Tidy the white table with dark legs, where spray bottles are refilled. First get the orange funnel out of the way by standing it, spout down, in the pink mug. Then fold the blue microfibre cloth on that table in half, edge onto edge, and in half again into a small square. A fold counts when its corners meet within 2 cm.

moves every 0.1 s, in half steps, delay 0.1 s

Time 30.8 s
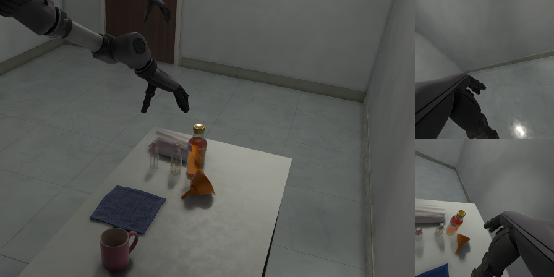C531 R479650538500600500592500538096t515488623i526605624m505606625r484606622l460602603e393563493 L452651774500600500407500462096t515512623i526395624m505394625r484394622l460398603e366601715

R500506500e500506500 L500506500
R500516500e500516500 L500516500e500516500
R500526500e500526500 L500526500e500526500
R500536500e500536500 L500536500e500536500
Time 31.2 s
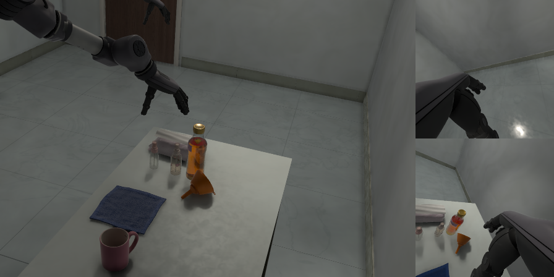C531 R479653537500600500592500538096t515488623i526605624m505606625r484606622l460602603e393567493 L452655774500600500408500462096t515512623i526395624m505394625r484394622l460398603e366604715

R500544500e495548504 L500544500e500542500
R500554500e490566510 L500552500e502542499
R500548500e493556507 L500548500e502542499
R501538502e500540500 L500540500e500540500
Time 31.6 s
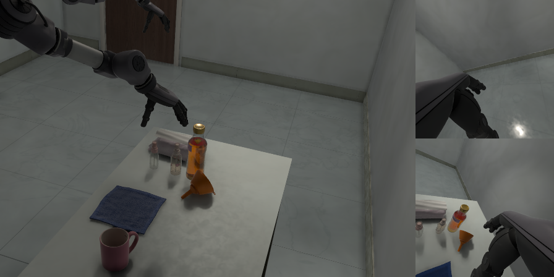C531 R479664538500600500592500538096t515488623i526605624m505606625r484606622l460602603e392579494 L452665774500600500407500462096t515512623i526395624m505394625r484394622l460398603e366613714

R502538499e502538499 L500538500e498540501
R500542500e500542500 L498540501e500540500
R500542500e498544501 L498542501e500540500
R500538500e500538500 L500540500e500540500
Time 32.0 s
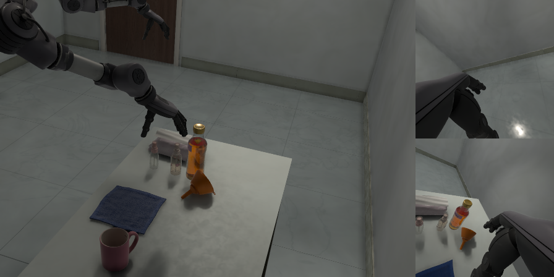C531 R479673537500600500592500538096t515488623i526605624m505606625r484606622l460602603e392588494 L452674774500600500408500462096t515512623i526395624m505394625r484394622l460398603e366622715

R500538500e500538500 L502538499e500540500
R500538500e502536499 L502536499e500540500
R500538500e502538499 L500538500e500540500
R500538500e500540500 L500540500e500540500
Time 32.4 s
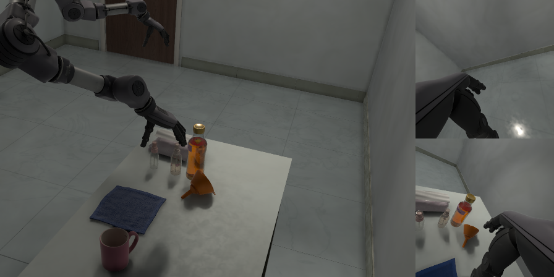C531 R479682537500600500592500538096t515488623i526605624m505606625r484606622l460602603e392596494 L452683774500600500408500462096t515512623i526395624m505394625r484394622l460398603e366631714

R500540500e500542500 L500540500e500540500
R500538500e502536499 L500536500e498540501
R500542500e500542500 L500542500e498542501
R500542500e500542500 L498542501e500540500
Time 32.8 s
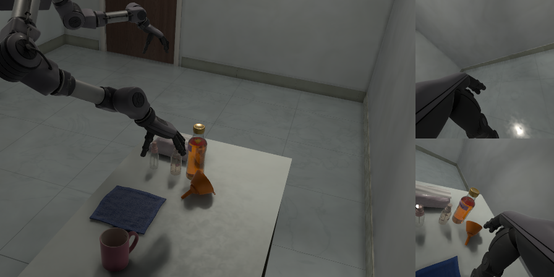C531 R479691537500600500592500538096t515488623i526605624m505606625r484606622l460602603e392605494 L452692774500600500408500462096t515512623i526395624m505394625r484394622l460398603e366640714

R500540500e500540500 L498540501e500542500
R500538500e503536498 L500538500e498542501
R500530500e511520492 L500530500e498540501
R500520500e511510492 L500520500e498532501
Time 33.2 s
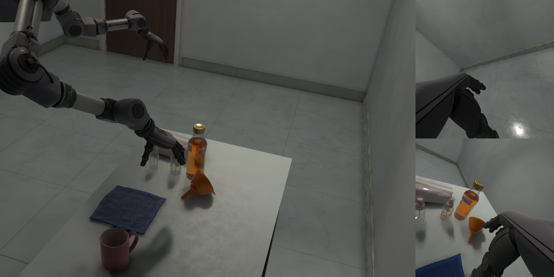C531 R479699537500600500592500538096t515488623i526605624m505606625r484606622l460602603e393613493 L452700774500600500408500462096t515512623i526395624m505394625r484394622l460398603e366649715

Re506504495 L500508500e498514501
R500502500
L500502500
hold
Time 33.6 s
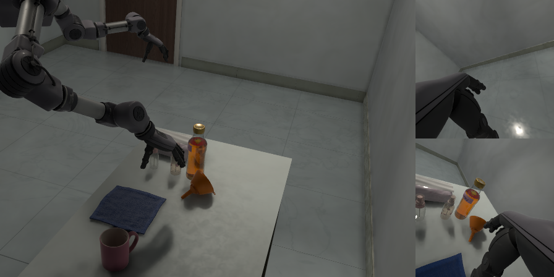C531 R479700538500600500592500538096t515488623i526605624m505606625r484606622l460602603e393613493 L452701774500600500408500462096t515512623i526395624m505394625r484394622l460398603e366651715

hold
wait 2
Rr501484501l501495502
Rr504456492l506472506
Rr505438465l512443490
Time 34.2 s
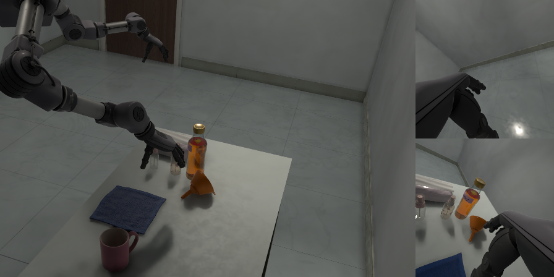C531 R479700537500600500592500538096t515488623i526605624m505606625r485597623l461598605e393613493 L452701774500600500408500462096t515512623i526395624m505394625r484394622l460398603e366651715

Rr503452448l511442461
Rr501478457l506467454
Rl501493469
Rr500500492l499502488
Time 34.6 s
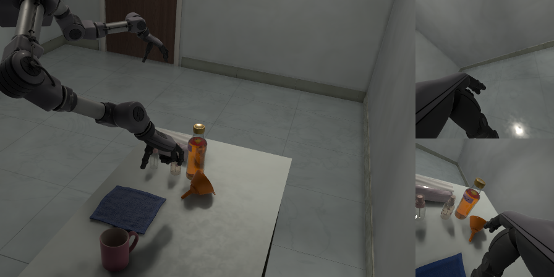C531 R479700537500600500592500538096t515488623i526605624m505606625r489539572l473537567e393613493 L452701774500600500408500462096t515512623i526395624m505394625r484394622l460398603e366651715

R501500502t500501500i500499500m500499500r500501496l500500495
R516504505498496504500t500504501i500496501m500495500
R537508513494490509500t500507501i499493501m500492500
R556512523492484516500t500510501i499491501m500490500
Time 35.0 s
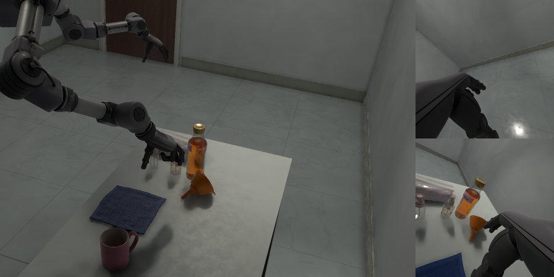C531 R481701538498600499592503540096t515490624i526603625m505603625r489540567l473538560e394620496 L451701773500600500408500462096t515512623i526395624m505394625r484394622l460398603e366651715

R568514532491480519500t500511501i499490500m500490500
R575514539490476520500t500511500i499490500m500489500
R574514538490476520500t500511500i499490500m500489500
R576514536490476520500t500511500i499490500m500489500
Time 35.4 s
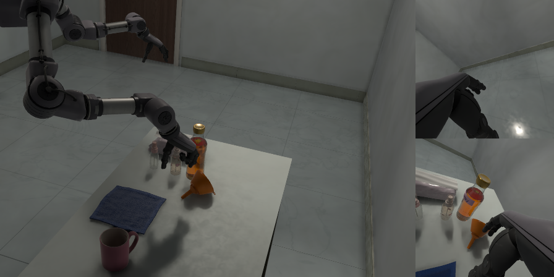C531 R495704545484598491583518553072t515503625i524590626m505590625r489540566l473538560e408642518 L452701774500600500408500462096t515512623i526395624m505394625r484394622l460398603e366651715

R577514535488478521500t500503500i500499500m500499500
R576516534488478521500t500512499i500496499m500495499r500500498l500500499
R575516535488478521500t500500499i500499500m500498500r500500499l500499500
R560516528489480515500t500503500i500496500m500495500l500500501
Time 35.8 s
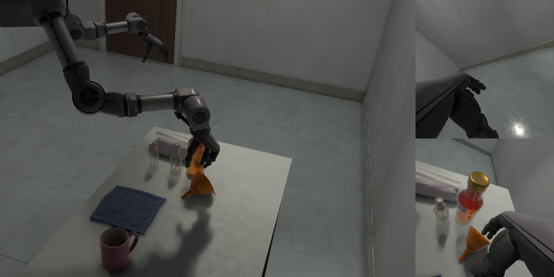C531 R511708552470594481568535565054t515514624i524583625m505583625r489540566l473538559e434645547 L452701774500600500408500462096t515512623i526395624m505394625r484394622l460398603e366651715

R546520519491484511500t500506500i500496500m500496500l500501500
R531524509493488510500t500501500i500499500m500499500r500500501l500501500
R515520504t500502500i500498500m500498500
R499518498497498500500t500497500m500501500
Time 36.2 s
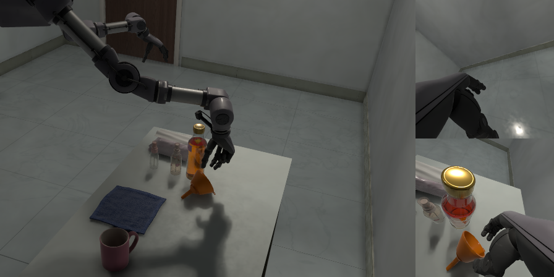C531 R520712557464589473556544570048t515517624i523580625m505579625r489540566l473538559e451633562 L452701774500600500408500462096t515512623i526395624m505394625r484394622l460398603e366651715

R490516493i500499500
Rm500501500
hold
hold
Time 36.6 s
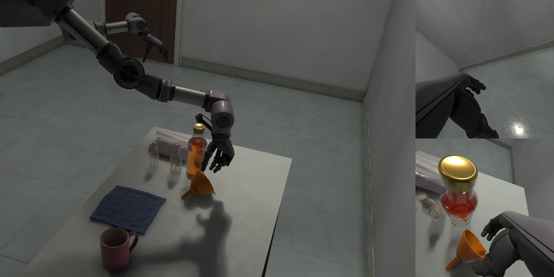C531 R519714556465589472556544570050t515515624i523579625m505580625r489540566l473538559e450634562 L452701774500600500408500462096t515512623i526395624m505394625r484394622l460398603e366651715

R491510494498500501500t500502500i500498500m500499500
R486520491t500505500i500495500m500495500
R482524488
R482522488t500504500i500495500m500495500
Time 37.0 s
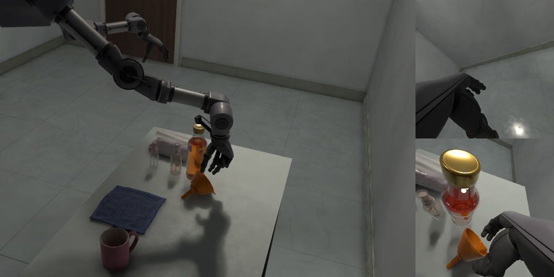C531 R517716555464589471556545569044t515518624i523576626m505577625r489540566l473538559e448636561 L452701774500600500408500462096t515512623i526395624m505394625r484394622l460398603e366651715

R482522488t500504500i499495500m500495500
R484520492i499495500m500495500
R491512494t500503500i499495500m500495500
Rt500503500i499494500m500495500
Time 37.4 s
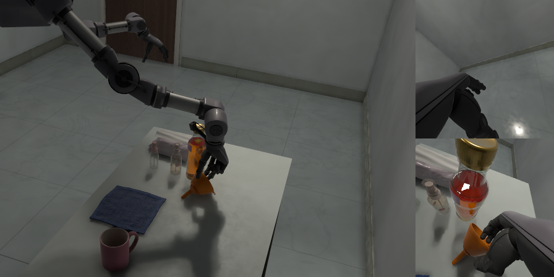C531 R514721553464589471556545569034t515522624i523570626m505571625r489540566l473538559e445639559 L452701774500600500408500462096t515512623i526395624m505394625r484394622l460398603e366651715

Rt500504500i499494500m500495500
Rt500504500i499494500m500495500
Rt500504500i499494500m500495500
Rt500504500i499494500m500495500
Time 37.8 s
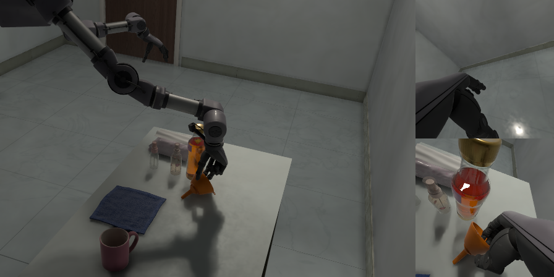C531 R514721552464589471556545569023t515526624i522563626m505565625r489540566l473538559e445639559 L452701774500600500408500462096t515512623i526395624m505394625r484394622l460398603e366651715

Rt500504500i499494500m500495500
Rt500504500i499494499m500495500
Rt500504500i499494499m500495500
R500498500t500505500i499494500m500495500
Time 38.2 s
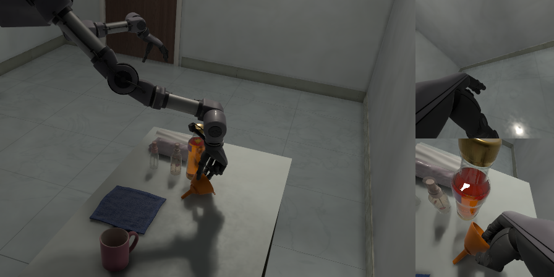C531 R514721552464589471556545569012t515530624i521555625m505559625r489540566l473538559e445638559 L452701774500600500408500462096t515512623i526395624m505394625r484394622l460398603e366651715

R499484498t500505500m500495500
R496470495498504497500t500505500m500495500
R491460487496512491500t500505500m500496500
R482456481495520484500t500503499i500497499m500499499
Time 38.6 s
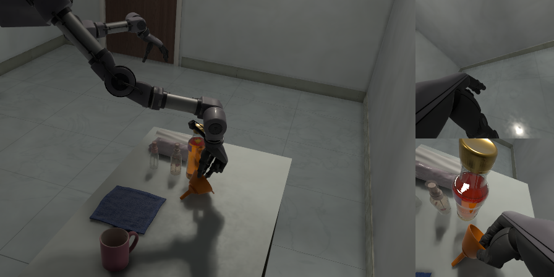C531 R513716552465589471559545567002t515535625i521551626m505553625r489540566l473538559e439643553 L452701774500600500408500462096t515512623i526395624m505394625r484394622l460398603e366651715

R480456480494522482500t500507497i499493498m500498498r500500498l500500499
R482460481495520484500t501512496i499491497m500496497r500500497l500500497
R490476490499512491500t501514495m500495497
Rt502515495i499493497m500494497r500500497
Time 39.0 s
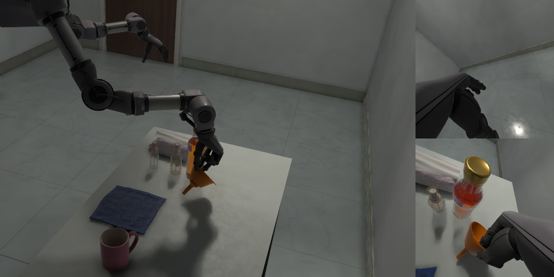C531 R510708548473592472573539556000t515536624i521549625m505552624r489540564l473538558e426648542 L452701774500600500407500462096t515512623i526395624m505394625r484394622l460398603e366651715

R500498500500502500500r500500497l500500498
Ri499492497m500495498l500500498
Rr500500497l500500498
Rl500500498
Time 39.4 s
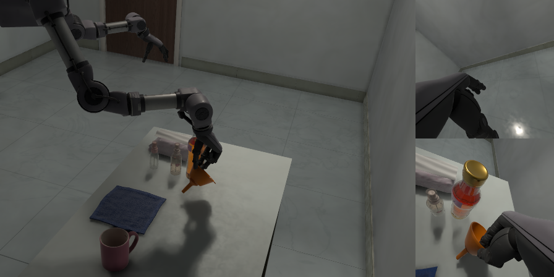C531 R509707548472592473574539555000t515537624i521550625m505552624r489540561l473538555e426648542 L452701774500600500408500462096t515512623i526395624m505394625r484394622l460398603e366651715

hold
R496498495499504498500r500501497l500501498
R488492484496512495500
R477488472494520492500
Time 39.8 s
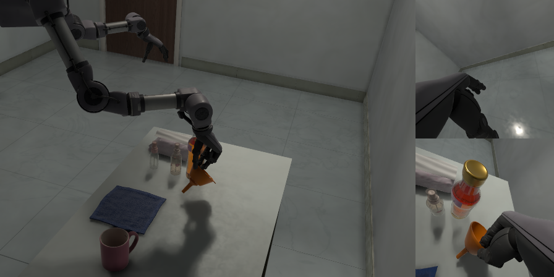C531 R509707547473592473576538553000t515537624i521549625m505552624r488541558l473539553e424648540 L452701774500600500408500462096t515512623i526395624m505394625r484394622l460398603e366651715

R469484463492528489500r500501499l500501498
R466480460492532486500
R466480460492532486500
R467482462491532487500
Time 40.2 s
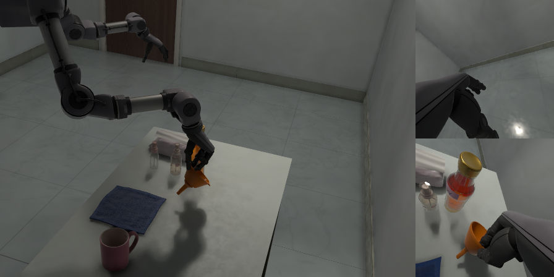C531 R502703539476593473588533533000t515537624i521549625m505552624r488542556l472540551e412647528 L452701774500600500407500462096t515512623i526395624m505394625r484394622l460398603e366651715

R469482463491532487500
R469480463492532486500
R469482463492532486500
R469482463491532487500
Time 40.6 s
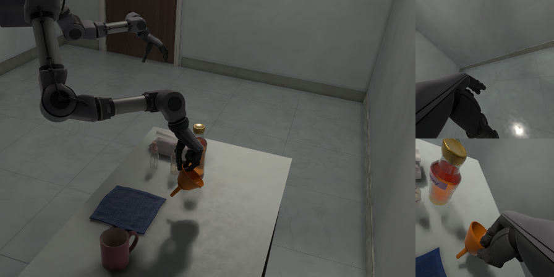C531 R495698531479594472597524508000t515537624i521549625m505552624r488542556l472540551e403643517 L452701774500600500408500462096t515512623i526395624m505394625r484394622l460398603e366651715

R469482463492532489500
R470482462492532489500
R470482462491532487500
R470482465491532487500
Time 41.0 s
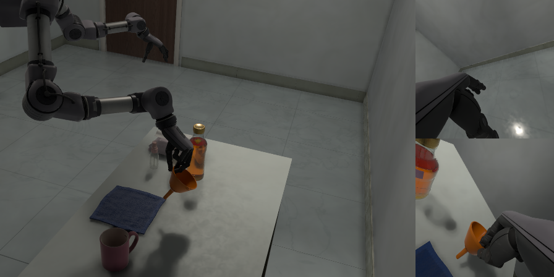C531 R488694522481594471597514483000t515537624i521549625m505552624r488542556l472540551e397637509 L452701774500600500408500462096t515512623i526395624m505394625r484394622l460398603e366651715

R470484465492532486500
R469484463492532486500
R469482463491532487500
R469482463491532487500
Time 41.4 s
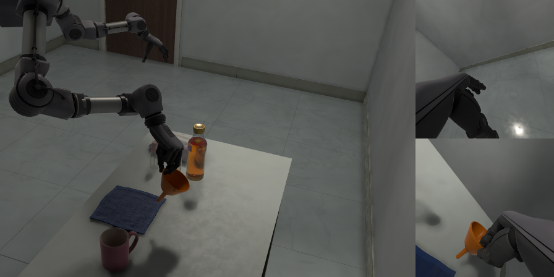C531 R482691514484594469591502459000t515537624i521549625m505552624r488542556l472540551e393630503 L452701774500600500407500462096t515512623i526395624m505394625r484394622l460398603e366651715

R469484463491532487500
R467486462491532487500
R467486462491534487500
R466486460491534487500
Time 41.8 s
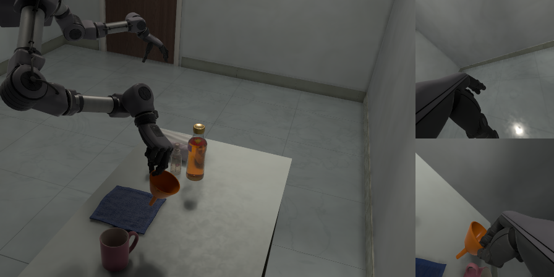C531 R475687506486593467578490438000t515537624i521549625m505552624r488542556l472540551e392623498 L452701774500600500408500462096t515512623i526395624m505394625r484394622l460398603e366651715

R466486460491532487500
R467488462491532487500
R467490462491532487500
R467494462492532489500t503514495r500501500l500501500
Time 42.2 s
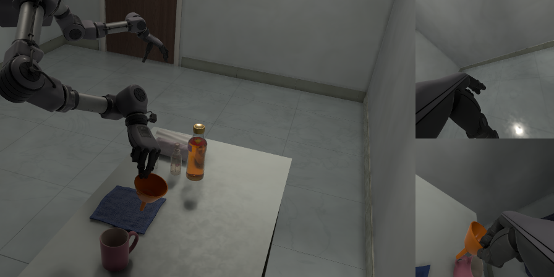C531 R467684497487592464558477422000t515537624i521549625m505552624r488542556l472540551e393615494 L452701774500600500407500462096t515512623i526395624m505394625r484394622l460398603e366651715

R469496461492532489500
R469498461491532487500
R467500462491532487500
R469500463491530487500
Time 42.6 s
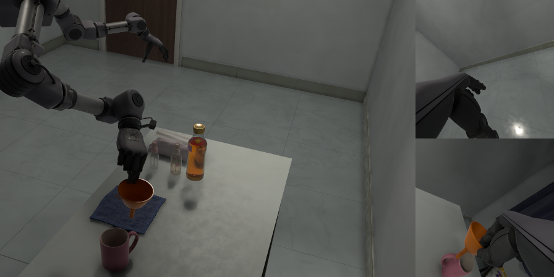C531 R460684489487591461535467412000t515537624i521549625m505552624r488543556l472541551e393612492 L452701774500600500408500462096t515512623i526395624m505394625r484394622l460398603e366651715

R470500465492530489500
R474500472493526490500
R482500478494518492500
R488500487496512495500
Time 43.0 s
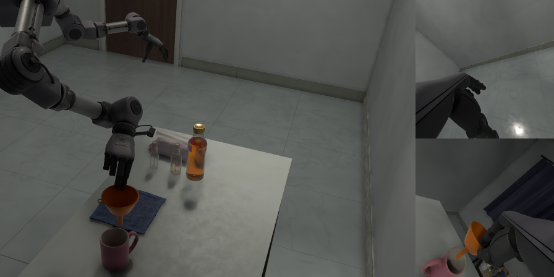C531 R454684482487590458513460409000t515537624i521549625m505551624r488543556l472541551e394610492 L452701774500600500408500462096t515512623i526395624m505394625r484394622l460398603e366651715

hold
hold
hold
R498520497m500496499
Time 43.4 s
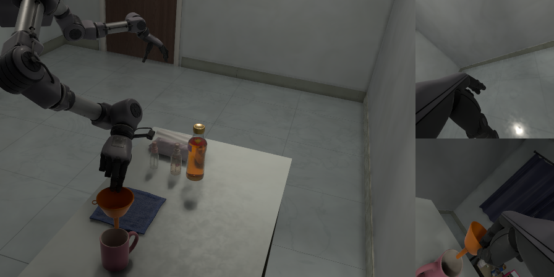C531 R453684481487590458509459409000t515537624i521549625m505551624r488543556l472541551e394610491 L452701774500600500408500462096t515512623i526395624m505394625r484394622l460398603e366651715

R496544495
R493566497499500498500
R495574496
R495568496
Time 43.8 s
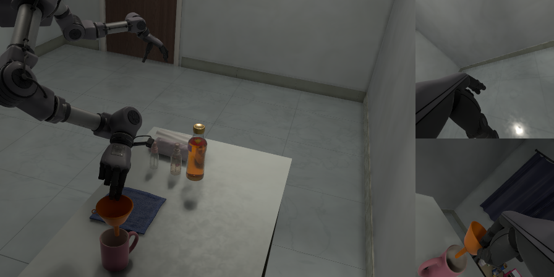C531 R452694480487590458509459409000t515537624i521549625m505552625r488543556l472541551e384631503 L452701774500600500408500462096t515512623i526395624m505394625r484394622l460398603e366651715

R495558496
R497544500
R498532501
R500522500
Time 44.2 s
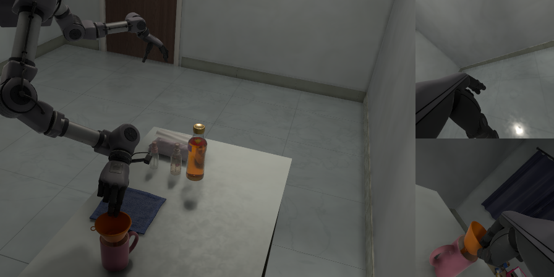C531 R452706479487590458509458410000t515537624i521549625m505552625r488543556l472541551e382640511 L452701774500600500408500462096t515512623i526395624m505394625r484394622l460398603e366651715

R500514500
hold
hold
hold
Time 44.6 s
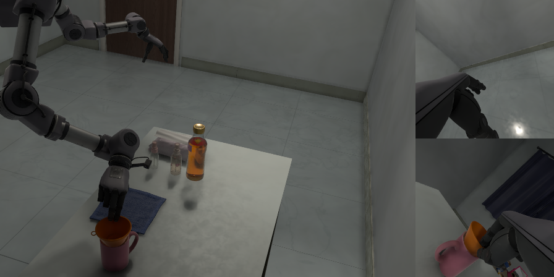C531 R452708479487590457509458410000t515537624i521549625m505552625r488543556l472541551e381641512 L452701774500600500408500462096t515512623i526395624m505394625r484394622l460398603e366651715

Rt502511496i499494497m500497498
Rt500504499i500498499m500499499
Rt500499500i500501500m500501500
hold
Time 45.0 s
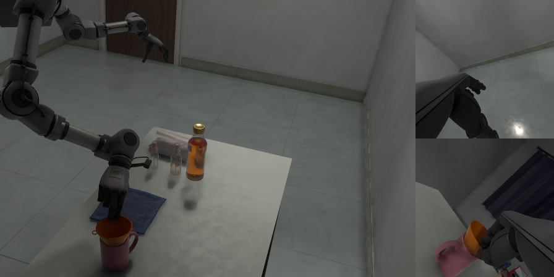C531 R452708479487590457509458410001t515534624i520548625m505552625r488543556l472541551e381641512 L452701774500600500408500462096t515512623i526395624m505394625r484394622l460398603e366651715

Ri500504501m500501500
Rt501501499i501507502m500501500
Rt501499499i501508502m500504500
Rt501494500i501512500m500510500r500499503l500499502
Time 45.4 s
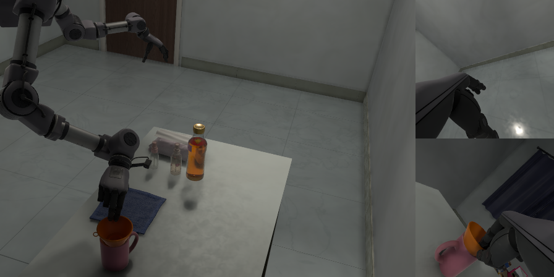C531 R452708479487590457509458410004t515534624i521551626m505554625r488543556l472541551e381641512 L452701774500600500408500462096t515512623i526395624m505394625r484394622l460398603e366651715

Rt500490500i502517498m500512500r500499505l501498505
Rt500489500i501515499m500512500r500499505l501497505
Rt499489500i501514500m500511500r500499505l500498506
Rt500493500r500499504
